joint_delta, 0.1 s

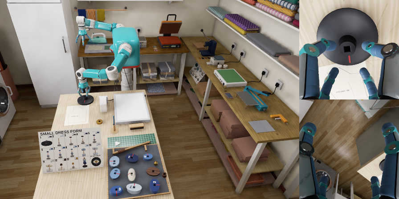R joints 98 26 -51 85 98 -114 -8, 418 -27 381, 0 0 -100, 0 100 0, 126, tips 0 -73 123, 72 0 123, 0 72 123, -72 0 123. L joints 38 77 -46 100 -100 82 -119, 421 450 84, 0 1 -100, -86 -51 0, 60, tips 0 37 123, 37 0 123, 0 -37 123, -37 0 123. Torso joints 457. Base. Camera 169 2157 1257, -16 -79 -60, -98 17 4

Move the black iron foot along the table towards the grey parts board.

Rt500500500m500500500 L501497499500499500503499t500500500i500500500m500500500r500500500 B500500500
